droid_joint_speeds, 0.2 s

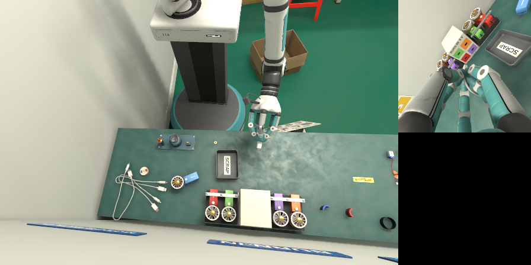R joints -61 49 120 -110 61 1, 487 340 956, 90 -7 -43, -40 24 -88, 1, tips 0 -8 146, 10 -3 146, 6 7 146, -5 7 144, -8 -2 147. Torso joints 783. Base. Camera 775 255 1681, -36 -18 -92, -16 98 -13

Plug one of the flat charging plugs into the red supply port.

[0.28, 0.50, -0.42, -0.58, 0.02, 0.76, 1.00, 0.000, 0.000, 0.000, 0.000, 0.000, 0.000, 0.000, 0.000, 0.000, 0.000, 0.000, 0.000, 0.000, 0.000, 0.000, 0.000, 0.000, 0.000, 0.00]
